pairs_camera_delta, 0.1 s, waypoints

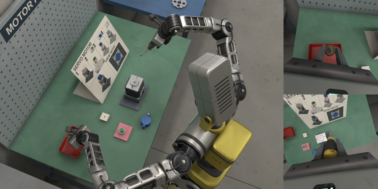R 51 -243 1338, -40 26 88, 44 -79 43, 33. L -357 202 1402, -61 0 79, 56 -71 43, 33. Base. Camera 1442, 4 -49 -87

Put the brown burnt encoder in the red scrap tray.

R: position x=+0 y=+0 z=-1 rotation rx=+0.0 ry=-0.1 rz=+0.1 grip=-10 | L: position x=-6 y=+11 z=+10 rotation rx=+0.0 ry=-1.0 rz=-1.9 grip=-10 | base forward=+0 left=+0 turn_left=+0.0
